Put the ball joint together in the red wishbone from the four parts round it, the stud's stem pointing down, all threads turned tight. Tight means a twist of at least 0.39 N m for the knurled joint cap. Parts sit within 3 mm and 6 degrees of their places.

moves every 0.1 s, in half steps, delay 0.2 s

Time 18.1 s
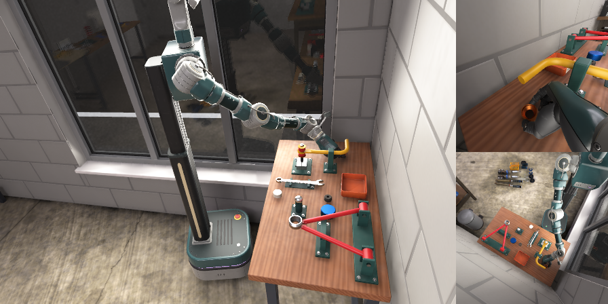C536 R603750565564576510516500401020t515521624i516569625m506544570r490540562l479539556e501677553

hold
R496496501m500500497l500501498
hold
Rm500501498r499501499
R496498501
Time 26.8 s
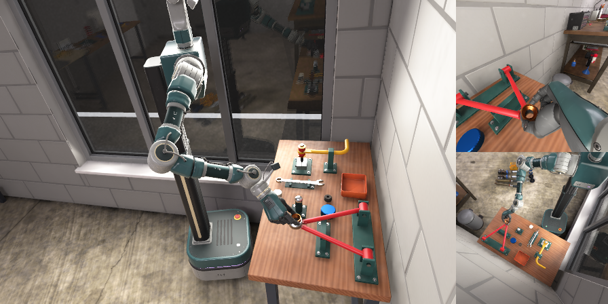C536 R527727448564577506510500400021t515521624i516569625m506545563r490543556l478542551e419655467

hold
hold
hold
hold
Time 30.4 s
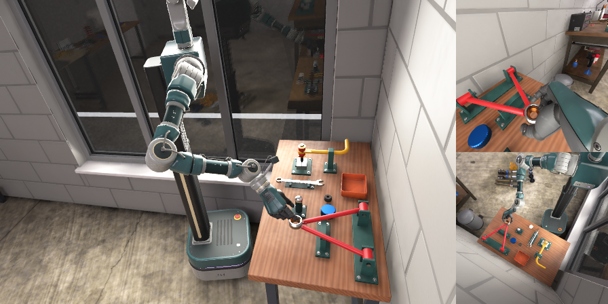C536 R528722454564576508513500401033t515513624i515580625m506544574r490541566l479539559e419652465

R513516592501486498500e508538517
R508526562500490500500e506536518
R505528536502494501500e502528515
R500520515e500514508
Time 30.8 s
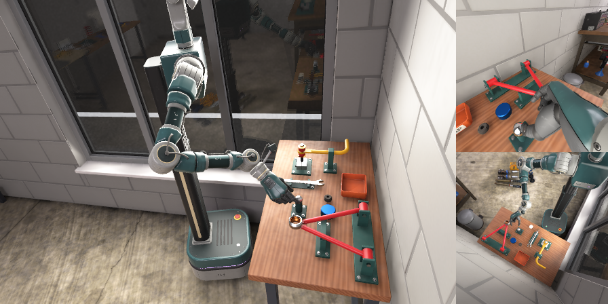C536 R531723475564575516524500403033t515513624i515580625m506544574r490541566l479539560e420660469

hold
hold
R500500500
hold
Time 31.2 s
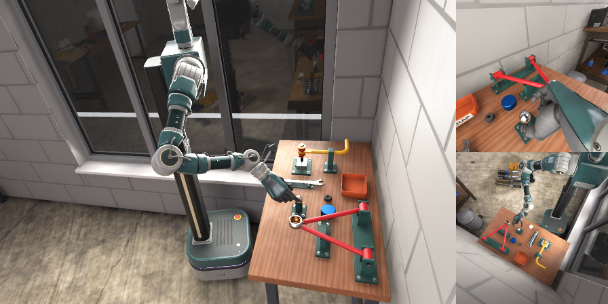C536 R531726478563576518526500404033t515513624i515580625m506544574r490541566l479539560e420662470

R499500502
hold
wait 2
R503508503
R509518505t500503500i500497500
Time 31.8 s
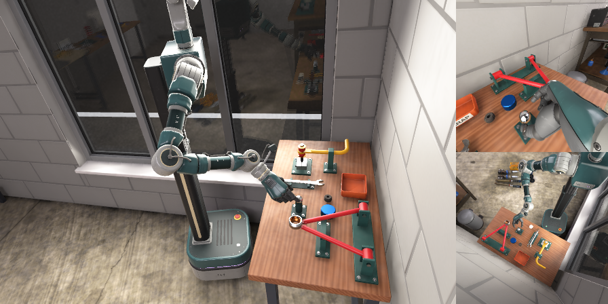C536 R532726478563576518526500404033t515513624i515580625m506544574r490541566l479539560e420662470

R513528506t500505500i500495500
R515530506t500505500i500495500
R511530507t500504500i500495500
R509522505t500504500i500495500
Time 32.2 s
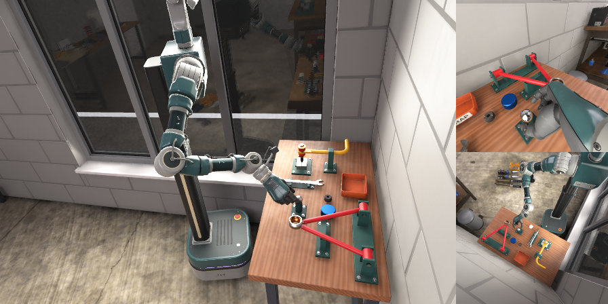C536 R534731479563576518526501403027t515517624i515576625m506544574r490541566l479539560e422667473

R503512503t500504500i500495500
R501504502t500504500i500495500
Rt500504500i500495500
Rt500504500i500495500
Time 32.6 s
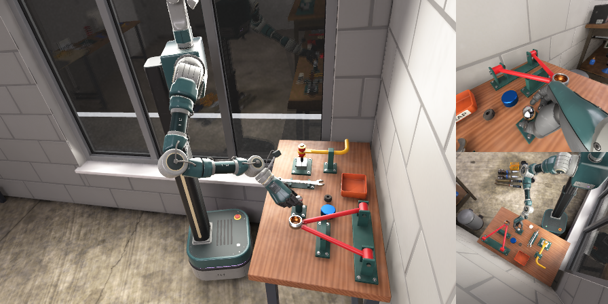C536 R535735479563576518526500404020t515522624i515570625m506544574r490541566l479539560e423670475

Rt500499500i500495500
Rt500503499i500497499
Rt501510498i502491498m500500498r500500498l500501498
Rt501517496i502486496m500500497r500500497l501500497
Rt501518496i502484495m500500497l501501497
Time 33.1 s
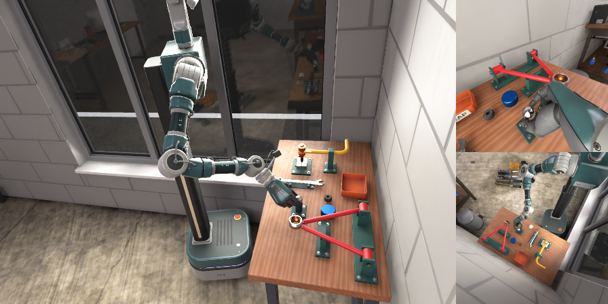C536 R535735479563576518526501403017t515523624i515566625m506544574r490541565l478539559e423670475

Rt501518496i502483495m500500497r500500497l501501497
Rt502518496m500500497r500500497
Rm500500497r500500497l500500498
Rm500500497r500500497l500500498
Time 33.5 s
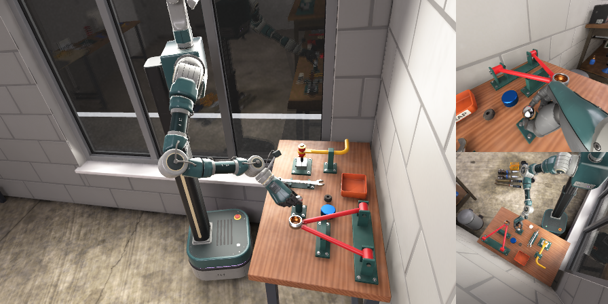C536 R535735479563576518526501403015t515525624i515566625m506544570r490541562l479540556e423670475

hold
Rm500500497r500501497l500501498
R498500499
Rm500500497l500501498
Rm500501498r499501499
hold
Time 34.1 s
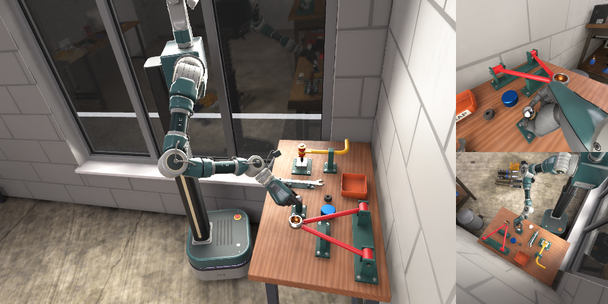C536 R535735479563576518526501404015t516524625i515566625m507544564r490542557l478541552e423670475

hold
R498488499e501488490
R498476501e502480484
R499452502e500468475
R499432502e500456469
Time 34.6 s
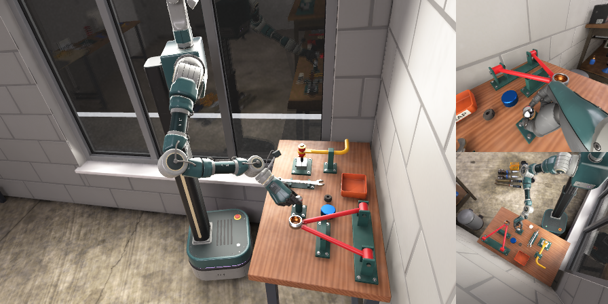C536 R535734479563576518526501403016t516524625i515566625m507545563r490542556l478541551e423670475

R497408497498502499500e500440461
R493398486498504499500e499426458
R488406461500508500500e492420461
R482424437501510498500e481426472
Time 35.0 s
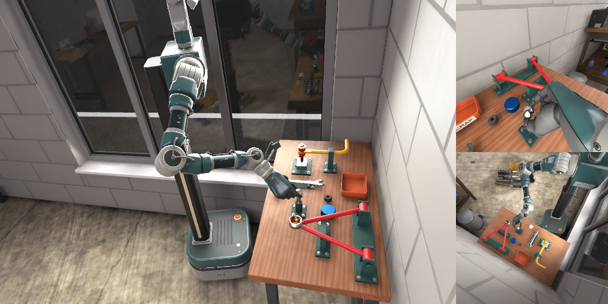C536 R535722478563576517526500403016t515525625i515566625m507545563r490542556l478541551e423662469

R477454415501512498500e469446485
R474478404500512500500
R473496406498514499500e461506514
R477504417498512499500e466522520
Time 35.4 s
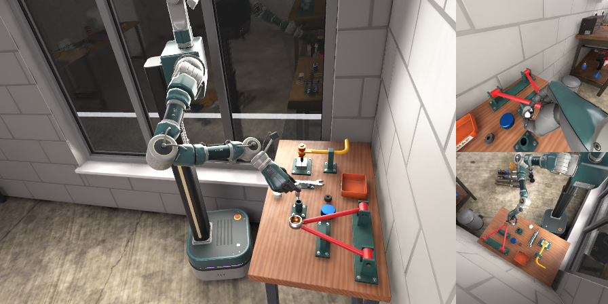C536 R532707467565575513520500402016t515525625i515566625m507545563r490542556l478541551e420648463

R480512443498510499500e479520515
R489514464
R493512486
hold
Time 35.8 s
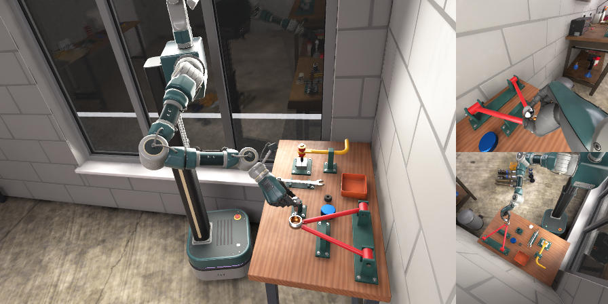C536 R527707450565575508512500401016t515525625i515566625m507545563r490542556l478541551e413649466

R499500502500502500500
R499498502
hold
hold
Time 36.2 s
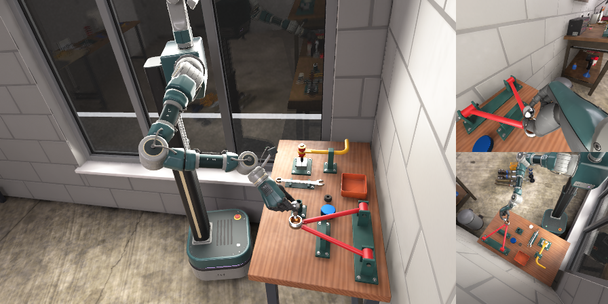C536 R527709447565575507510500401016t515525625i515566625m507545563r490542556l478541551e413650466

hold
hold
R499498504
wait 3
R499506504
R499516504t501518495r500501499
R499530504
R497538503
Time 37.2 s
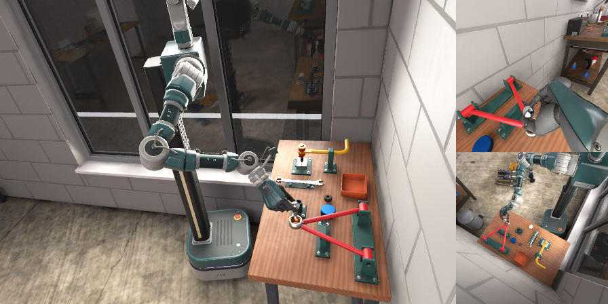C536 R527710448565575507510500401016t515525624i515566625m507545563r490542556l478541551e413650466

R497544503e508522508
R498546501
R499542502
R499536502
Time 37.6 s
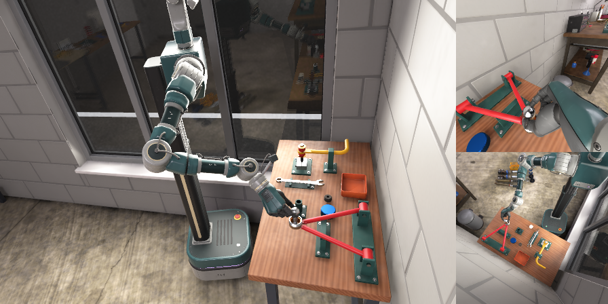C536 R527718448565575507510500401015t514525624i515566625m507545563r490543556l478541551e414655468

R499526504
R498518501
hold
hold
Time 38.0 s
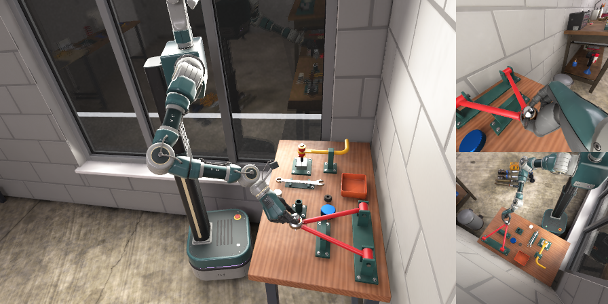C536 R527725448565575507510500401015t514525624i515566625m507545563r490543556l478541551e415660471

hold
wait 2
Rt501513497i502487497
Rt500505499i501496499
Rt500499500i500501500
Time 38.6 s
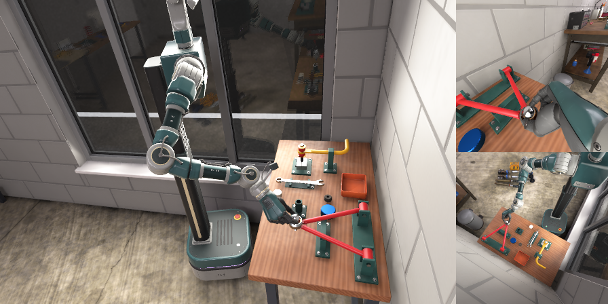C536 R527726448565575507510500401016t515525624i515566625m507545563r490543556l478541551e415661471

Rt500499500i500501500
Rt501498500i500502500
R499496502t500497500i500502500
R499486502t500493500i500508500m500499505r500498504l500500503
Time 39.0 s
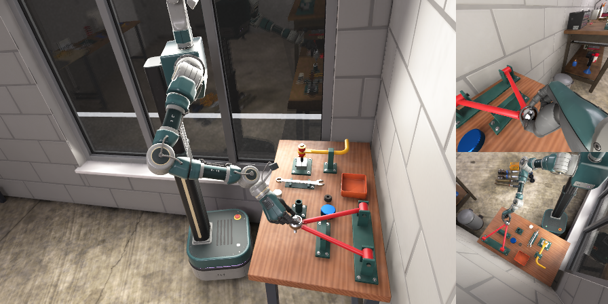C536 R527726448565575507510500401018t515523624i515567626m507545563r490543556l478541551e415661471

R498476506t500499500i500503500m500500506r500499504l500499503e499478487
R495468519t500496500i500506500m500500506r500498507l501498506
R492468539500504500500t500495500i500506500m500500506l500499503
R485480571500508500500t500495500r500500503l500500503e483520518
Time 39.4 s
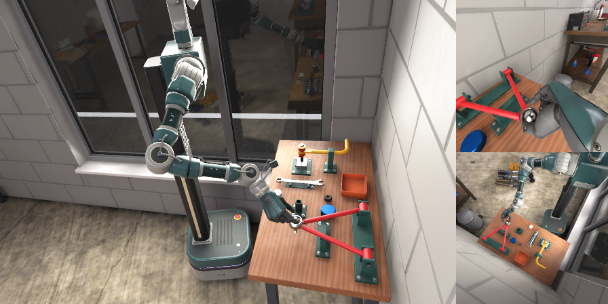C536 R527722449565575506510500401025t515519625i515573626m507545569r490541561l478540555e415658470

R478494598500512500500m500499503r500500502l500500502e483542533
R475502616500514500500r500500502e486558546
R475502617500516500500m500500501l501500501e490564553
R477504608501514498500r500500501l501500501e494560552
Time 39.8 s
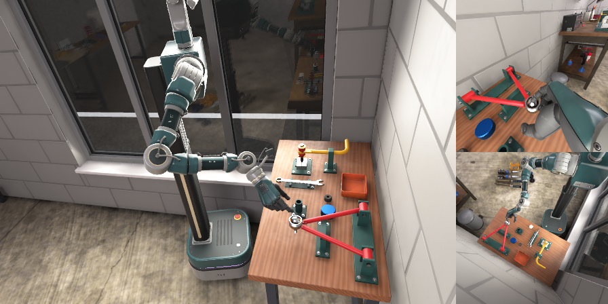C536 R523720463565576503504500400032t515514625i515579626m507544573r490541564l478540558e412662473

R481504592501512498500r500500501e498552547
R486502567500508500500e501536535
R492500544e500522523
R496500522500502500500e499508510
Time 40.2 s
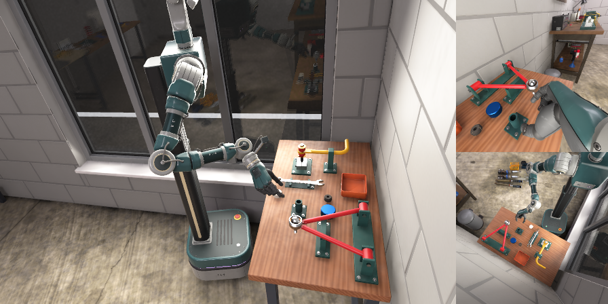C536 R519721483566575496495500400032t515514625i515579626m507544574r490540566l479539559e410674483

hold
R499500502
hold
hold
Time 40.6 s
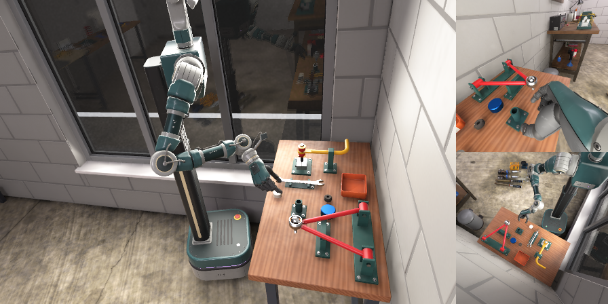C536 R518721486566575495493500400032t515514625i515579626m507544574r490540566l479539559e411677487

hold
R499500502
R499502502
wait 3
R498494506t500496500i500504500
R497492512500498500500
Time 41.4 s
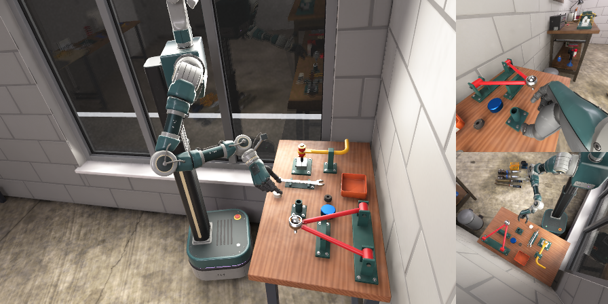C536 R518721486566575495493500400032t515514625i515579626m507544574r490540566l479539559e411677487

R492494523500488500500
R490498530500476500500
R489498534500468500500i500501500
R491500535500466500500e483454464
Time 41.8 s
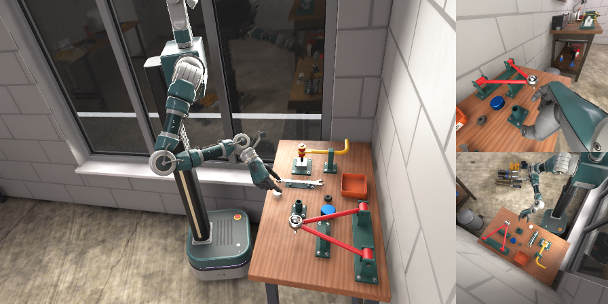C536 R517720490566575500501500400038t515510625i515583626m507544574r490540566l479539559e408675485

R489508543500468500500e486464474
R487520550500472500500e489478487
R487548548500472500500e489492501
R488574538500472500500e493500504
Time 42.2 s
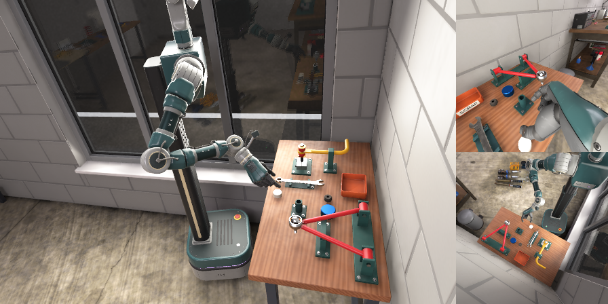C536 R515722498564575515522500402038t515510624i515583626m507544574r490540566l479539559e406668481

R492582523500472500500e499504504
R497574512500476500500e503506503
R498554506500484500500e505506503
R499538504
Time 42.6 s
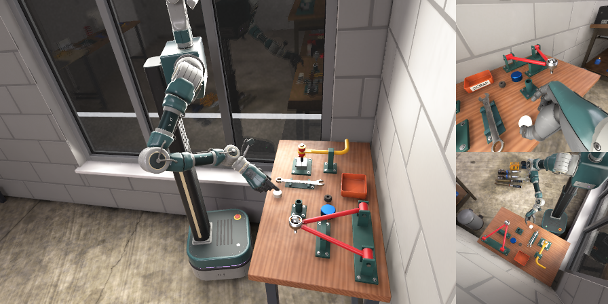C536 R513735504561575525538499408038t515510624i515583626m507544574r490540566l479539559e405669482

R499518502500498500500
R499508502
hold
hold
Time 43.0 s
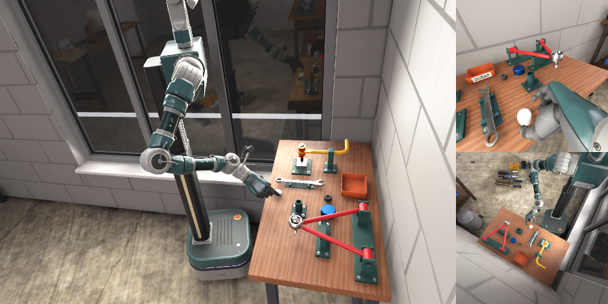C536 R513742504560575528543500410038t515510624i515583626m507544574r490540566l479539559e405671483

hold
R507508504
R513518506t500503500i500498500
R516526509t500505500i500495500
R514528508
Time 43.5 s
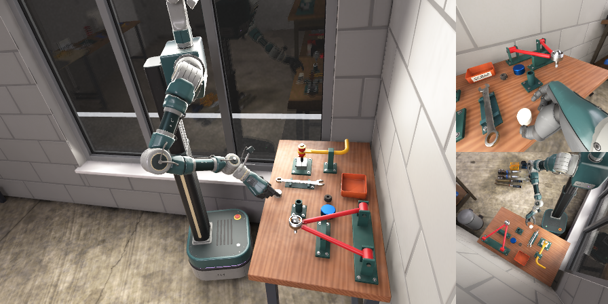C536 R514743504560575528543500410038t515510625i515583626m507544574r490540566l479539559e406673485

R512526507t500504500i500495500
R509522506t500503500i500495500
R505514503t500503500i500494500
Rt500504500i500494500
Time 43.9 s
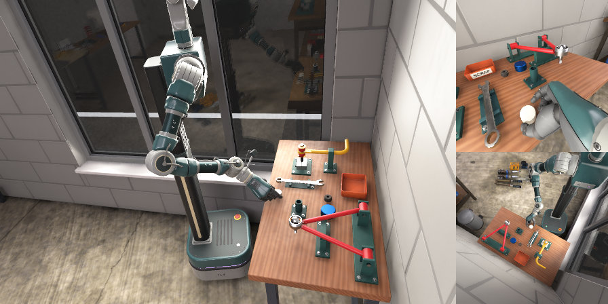C536 R517748506560575528543500410030t515515625i515577626m507544574r490540566l479539559e408676487

Rt500504500i500494500
Rt500504500i500494500
Rt500505500i500494500
Rt501504499i501495499
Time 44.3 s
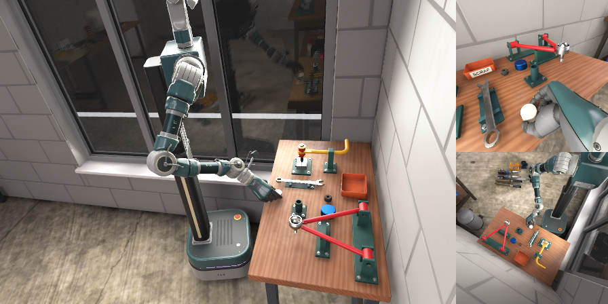C536 R517749506560575528543500410023t515519625i515570626m507544574r490540566l479539559e408678488

Rt501511498i502489497m500500498r500500498l500500499
Rt501517496i502484495m500500497r500500497l500500497
Rt501518496i502484495m500500497r500500497
Rt501519496i502483495m500500497r500500497l501501498
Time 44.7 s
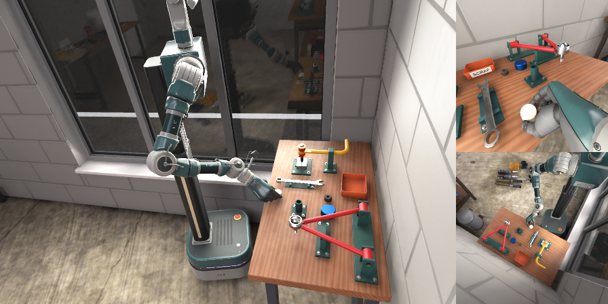C536 R517749506560575528543500410020t515520624i515568625m507544572r490540564l479540558e408678488

Rm500500497r500500497l501501498
Rm500500497r500500497l501501498
Rm500500497r500500497l500500498
R499494502
R499484502m500500497r500501497l500500498
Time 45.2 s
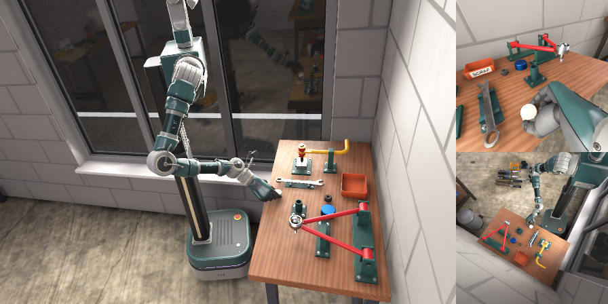C536 R517749506560575528543500410020t515521624i515567625m507544568r490540560l479541554e408678488

R500462500e500478475
R501438498500504500500m500500497l500501498e501468465
R501416490500508500500e499458458
R499400479500510500500m500501498r500501499l500501499e498448454
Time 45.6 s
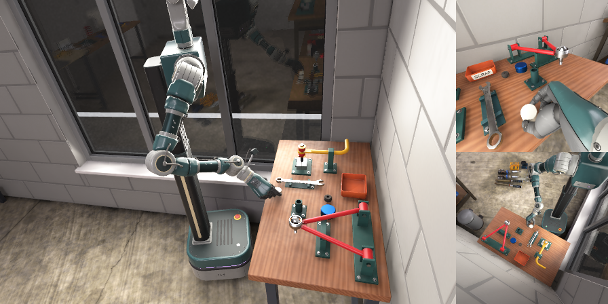C536 R517744505560575528543500410020t515521624i515567625m507544565r490541557l479541552e408676487

R500394461500512500500e499436448
R499402444500512500500e500424444
R500420423500512500500
R500440407500510500500
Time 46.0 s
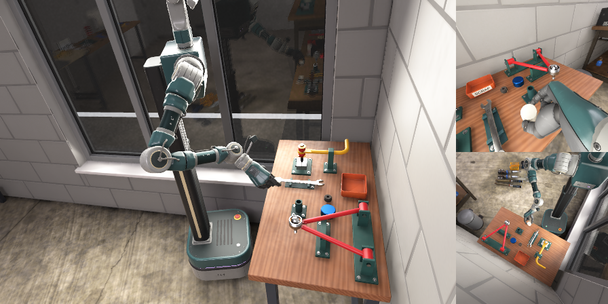C536 R517725499562575523536500407020t515521624i515567625m507545562r490542556l478542551e408666478

R501460397500512500500e477452486
R498480390498514499500e468486510
R498494385498518499500e471504517
R498500384498518499500e483512516
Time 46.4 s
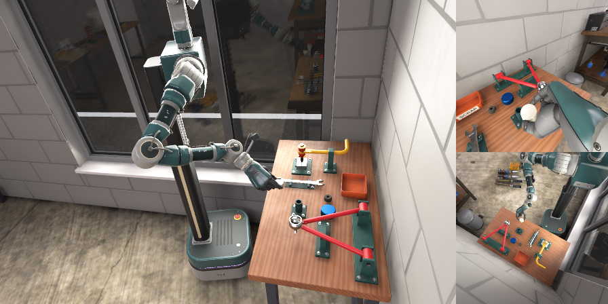C536 R517714480563575519528501404020t515521624i515567625m507545562r490542556l478542551e406652470

R498506390500518500500e492518514
R498514400500518500500e504516507
R500518421500516500500
R499520448
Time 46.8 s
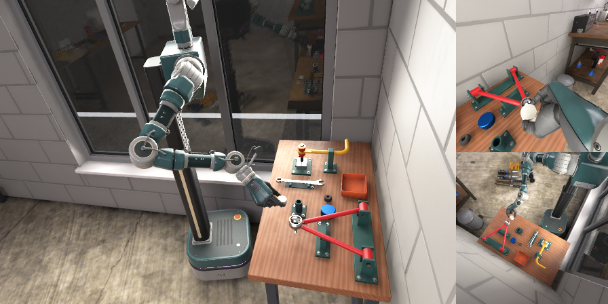C536 R517715457565575512517500401020t515521624i515567625m507545562r490542556l478542551e402653473

R500516475498504499500
R498510491
hold
hold
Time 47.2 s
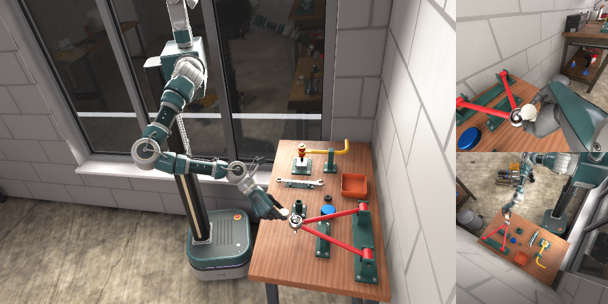C536 R517718447566575507511500401020t515521624i515567625m507545562r490542556l478542551e404655473

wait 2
R512502503
R524504504
R540510505e541512486
R550518507e552518485
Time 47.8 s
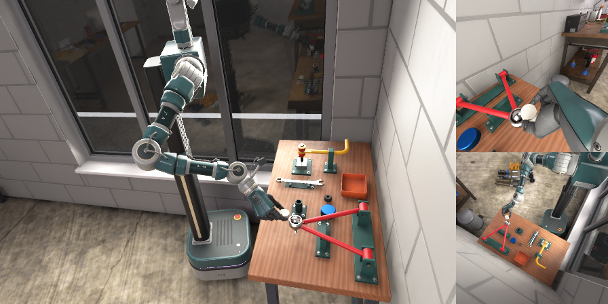C536 R518719447566575507511500401020t515521624i515567625m507545562r490542556l478542551e404656473

R544526506
R528530505
R510528503
R501520502
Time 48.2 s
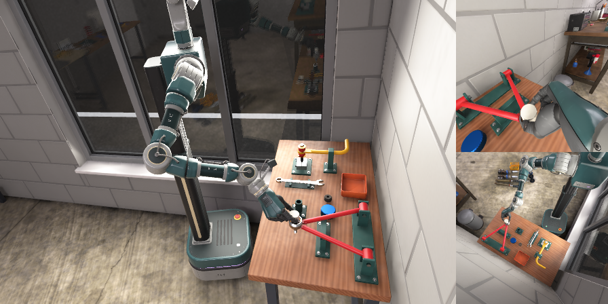C536 R527724448565575507511500401020t515521624i515567625m507545562r490542556l478542551e414662472

R497510503
R499504502
hold
hold
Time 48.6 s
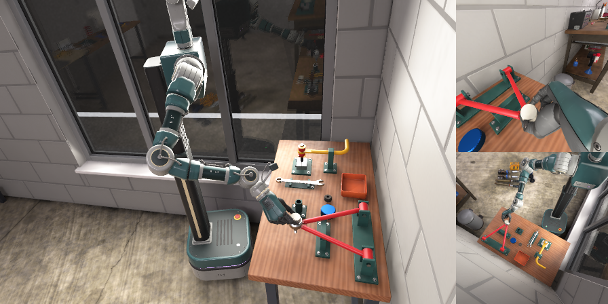C536 R527727448566575507511500401020t515521624i515567625m507545562r490542556l478542551e414664473

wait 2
R499500502t500510498i501491498
Rt500501500i500499500
Rt500499500i500501500
R499498502t500499500i500502500
R499490502t500498500i500502500
R498482501t500497500i500502500
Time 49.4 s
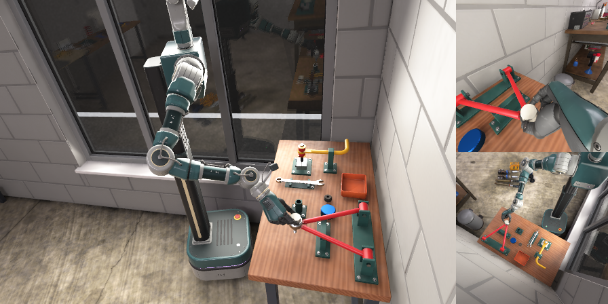C536 R527727448566575507511500401023t515519625i515569625m507545562r490542556l478542551e414664473

R493470502t500493500i500509500m500499504r500499504l500499503
R485464502t500496500m500498507e487468486
R473462501t500499500m499499508r500497504l501498506
R463466500m499500506r500499505l500499503
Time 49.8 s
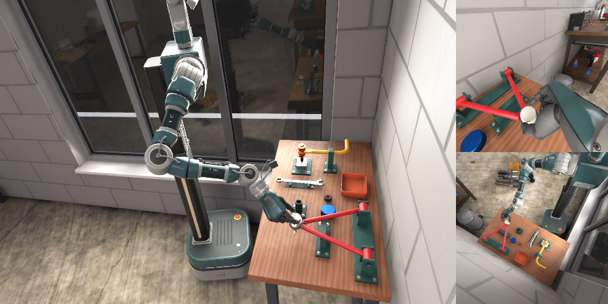C536 R526722448566575507511500401032t515513625i515577625m507544566r490541559l478541553e412660472

R465476501m500500505l500500503
R475484502m500500503r500501503l500500502
R487492501r500500502
hold
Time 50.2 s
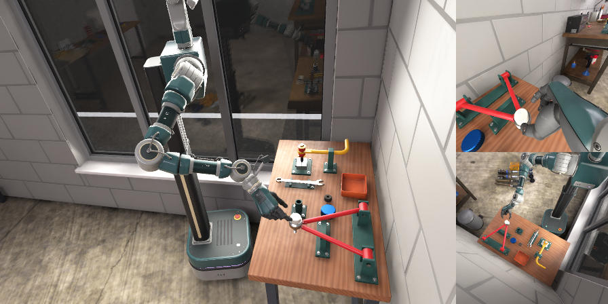C536 R520717447565575507511500401032t515514625i515579625m506543573r490540564l478540557e407656472

Rl500500501
hold
Rl501499501
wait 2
Re502498492
Re501502490
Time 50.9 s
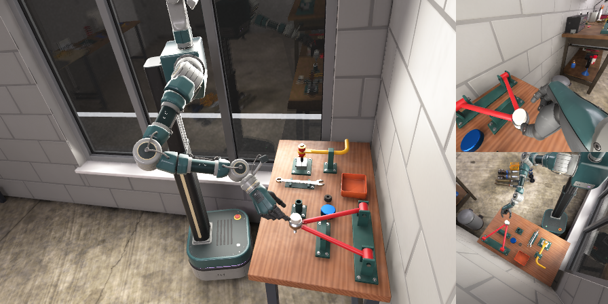C536 R519716447566575507511500401032t515514625i515579625m506543574r491540565l479539559e405655472

Re500506492
Re498508493
Re498510493
Re498514491
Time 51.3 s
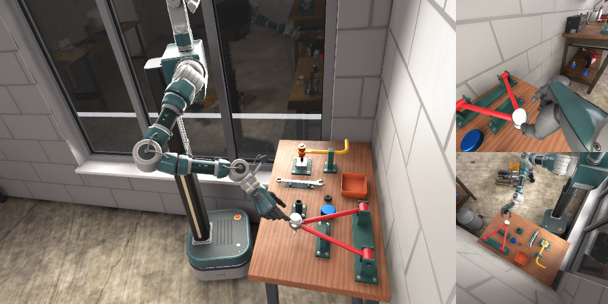C536 R519716447566575507511500401032t515514625i515579625m506543574r491540566l479539559e405656471

Re496516491
Re496520493
R499496502e496522493
R501496502e495524495
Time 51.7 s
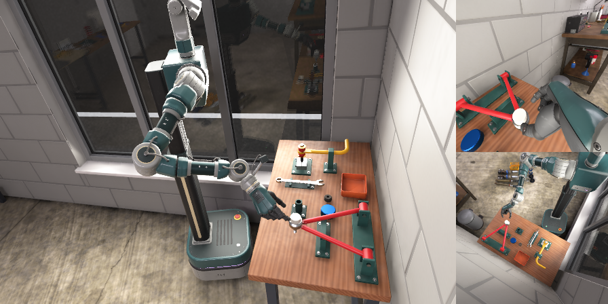C536 R519716447566575507511500401032t515514625i515579625m506543574r491540566l479539559e404658469

Re495526495
Re497528495
Re495530495
Re497532497
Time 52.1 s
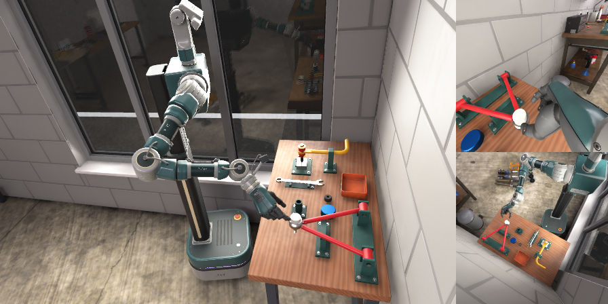C536 R519716447566575507511500401032t515514625i515579625m506543574r491540566l479539559e403665468

R499498502500502500500e497532497
R499500502e497532497
R501500502500500500500e499530498
Re498528499
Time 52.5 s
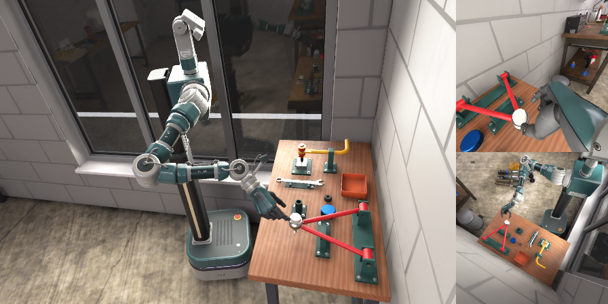C536 R519716447565575507510500401032t515514625i515579625m506543574r491540566l479539559e402669468

Re498526499
Re498524499
Re499520498
hold
